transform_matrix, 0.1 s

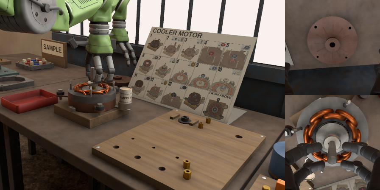R 388 37 85, 0 0 -100, 11 99 0, 32, tips 19 -24 131, 18 24 131, -18 22 130, -18 -22 130. L 623 341 81, 0 0 -100, -20 98 0, 126, tips 19 90 137, 18 -90 137, -18 -90 136, -18 90 136. Base. Camera 40 -710 307, 54 78 -30, 83 -55 6
right matrix: -0.994 0.106 0.001 0.388 0.106 0.994 0.001 0.037 0.000 0.001 -1.000 0.085; gripper: 0.032; thumb: 0.019 -0.024 0.131; index: 0.018 0.024 0.131; middle: -0.018 0.022 0.130; ring: -0.018 -0.022 0.130
left matrix: -0.980 -0.201 -0.001 0.623 -0.201 0.980 0.002 0.341 0.001 0.002 -1.000 0.081; gripper: 0.126; thumb: 0.019 0.090 0.137; index: 0.018 -0.090 0.137; middle: -0.018 -0.090 0.136; ring: -0.018 0.090 0.136
base: 0.000 0.000 0.000

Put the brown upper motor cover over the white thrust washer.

right matrix: -0.994 0.106 0.001 0.388 0.106 0.994 0.001 0.037 0.000 0.002 -1.000 0.086; middle: -0.018 0.023 0.131; ring: -0.018 -0.024 0.131
left matrix: -0.980 -0.201 -0.001 0.623 -0.201 0.980 0.002 0.341 0.000 0.003 -1.000 0.080; thumb: 0.018 0.090 0.136; index: 0.018 -0.090 0.136
